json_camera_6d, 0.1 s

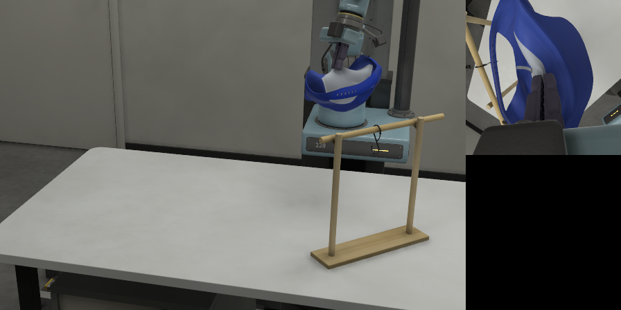R 251 -217 1732, -26 97 5, -48 -17 86, 2. Base. Camera 829, 0 -93 -37
{"arm": {"position": [0.251, -0.217, 1.732], "rotation": [-0.840, -0.196, -0.506, -0.479, -0.173, 0.861], "gripper": 0.002}, "base": [0.000, 0.000, 0.000]}

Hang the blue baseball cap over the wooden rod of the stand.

{"arm": {"position": [0.257, -0.219, 1.716], "rotation": [-0.856, -0.210, -0.472, -0.440, -0.180, 0.880], "gripper": 0.000}, "base": [0.000, 0.000, 0.000]}
